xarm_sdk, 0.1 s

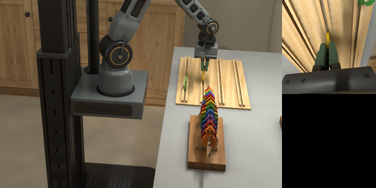R 423 167 86, 0 1 -100, -100 3 0, 6. Base. Camera 299 -1675 888, -7 89 -46, 100 9 2
arm.set_servo_cartesian([423.2, 167.0, 85.8, -180.0, 0.3, -91.8])
arm.set_gripper_position(51)
base.move(0.0, 0.0, 0.0)

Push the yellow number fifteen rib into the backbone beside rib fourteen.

arm.set_servo_cartesian([423.0, 164.8, 130.9, -180.0, 0.3, -91.3])
arm.set_gripper_position(0)
